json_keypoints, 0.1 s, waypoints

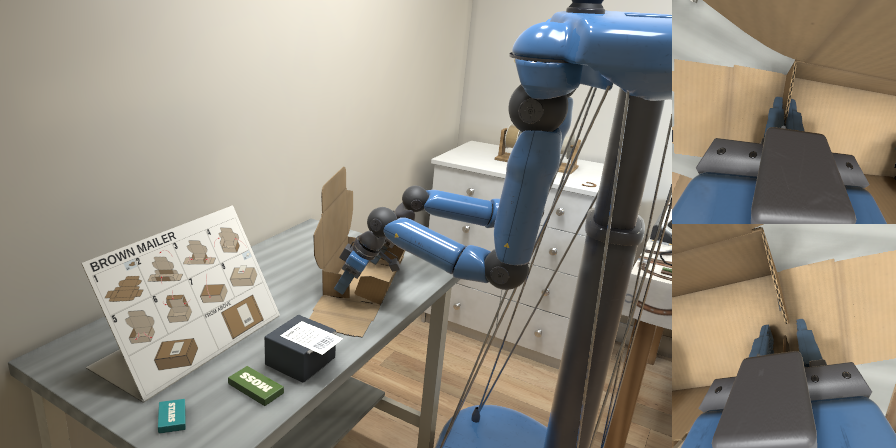R 497 -71 828, 47 5 -88, 10 -99 0, 36. L 505 174 839, 44 4 -90, 11 -99 1, 6. Base. Camera -23 1484 1590, 36 -85 -38, -92 -40 3
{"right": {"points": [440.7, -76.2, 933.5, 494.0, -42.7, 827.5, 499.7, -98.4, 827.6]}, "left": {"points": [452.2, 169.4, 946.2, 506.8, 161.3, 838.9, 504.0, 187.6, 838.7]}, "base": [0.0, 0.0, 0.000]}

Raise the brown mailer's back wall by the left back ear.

{"right": {"points": [457.1, -76.3, 925.7, 509.1, -41.3, 819.6, 515.1, -96.9, 819.0]}, "left": {"points": [454.1, 170.0, 940.2, 505.9, 164.7, 831.6, 503.8, 184.6, 831.5]}, "base": [-0.1, 0.0, 0.000]}
